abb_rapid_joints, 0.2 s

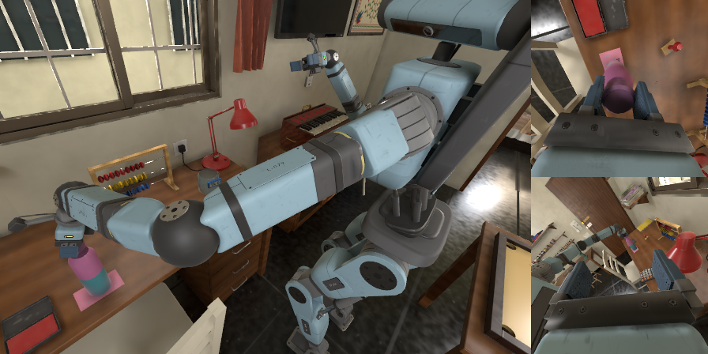R joints 38 24 -17 116 -88 63 -1, 553 -115 623, 20 98 -7, 87 -21 -44, 94. L joints 46 67 -60 60 63 -62 -118, 585 802 228, 15 31 -94, 90 -43 0, 45. Torso joints 479. Camera -44 781 813, 50 -63 -59, -73 -67 10
T_ROB_R: MoveAbsJ [37.7,23.5,-17.3,116.2,-88.3,62.7,-0.7], vmax, fine, tool0;
T_ROB_R: g_MoveTo 94.0;
T_ROB_L: MoveAbsJ [46.0,66.5,-59.9,59.7,62.9,-61.8,-117.9], vmax, fine, tool0;
T_ROB_L: g_MoveTo 44.9;
Set_torso [479.3];

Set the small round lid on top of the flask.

T_ROB_L: MoveAbsJ [45.4,65.7,-60.0,58.5,62.8,-60.6,-118.1], vmax, fine, tool0;
T_ROB_L: g_MoveTo 37.0;
